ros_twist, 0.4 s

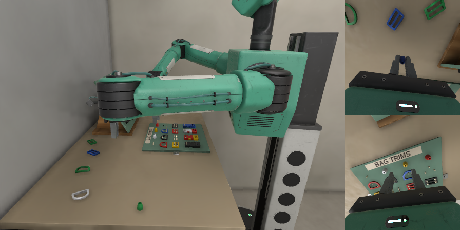R 477 -119 83, -1 0 -100, -1 -100 0, 45. L 615 76 75, 1 0 -100, 13 -99 0, 16. Base. Camera 256 856 453, 13 -94 -33, -99 -15 2

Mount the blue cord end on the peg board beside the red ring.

right_twist: {linear: {x: 0.105, y: -0.102, z: -0.001}, angular: {x: 0.00, y: 0.00, z: 0.00}}
right_gripper: {position: 0.045}
left_twist: {linear: {x: -0.227, y: -0.076, z: -0.011}, angular: {x: 0.00, y: 0.00, z: 0.00}}
left_gripper: {position: 0.000}
cmd_vel: {linear: {x: 0.000, y: 0.000}, angular: {z: 0.000}}
